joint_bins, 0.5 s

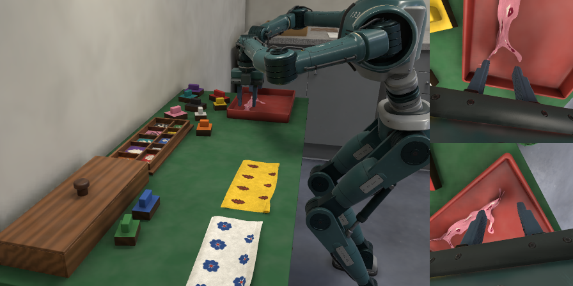R joints 88 31 -96 99 -93 83 91, 456 -99 52, 0 1 -100, -39 -92 -1, 52. L joints 76 32 -82 99 79 -93 -23, 454 107 49, -1 0 -100, -100 -1 1, 40. Torso joints 313. Base. Camera 218 1477 490, 23 -89 -40, -97 -25 0

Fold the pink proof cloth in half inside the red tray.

132 126 123 130 131 125 72 147 131 128 124 131 130 130 151 111 127 128 128 128
